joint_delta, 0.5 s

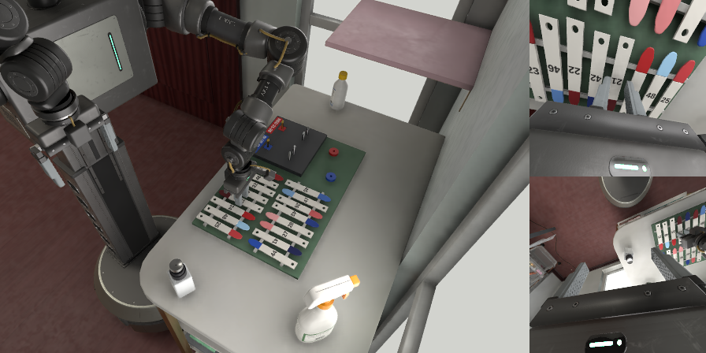R joints 133 28 -94 138 -70 37 -154, 340 -161 404, 0 0 -100, 0 100 0, 110. L joints 83 22 -113 106 -67 -14 3, 448 161 43, 0 0 -100, 19 -98 0, 25. Torso joints 902. Base. Camera 908 -327 952, -39 51 -77, 78 63 2

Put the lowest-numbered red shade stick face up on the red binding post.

R500500500500500500500500 L486500495484510492484500 B500500500
